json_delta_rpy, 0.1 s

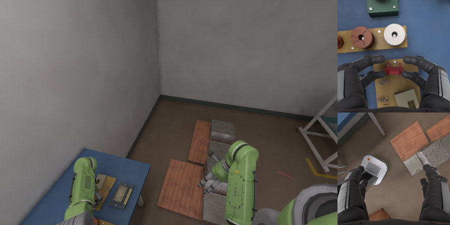R 366 -277 1013, 15 17 -97, 52 -85 -7, 126, tips 18 -74 147, 18 74 147, -18 74 147, -18 -74 147. L 425 355 836, -32 20 -93, 53 85 0, 34, tips 18 26 130, 18 -25 130, -18 -25 130, -18 25 130. Base. Camera 114 -16 1683, 74 -14 -65, -19 -98 0

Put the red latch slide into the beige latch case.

{"right": {"position": {"x": 0.5, "y": 0.1, "z": -0.2}}, "left": {"position": {"x": 0.2, "y": 0.2, "z": -2.4}, "grip": 0.19}}
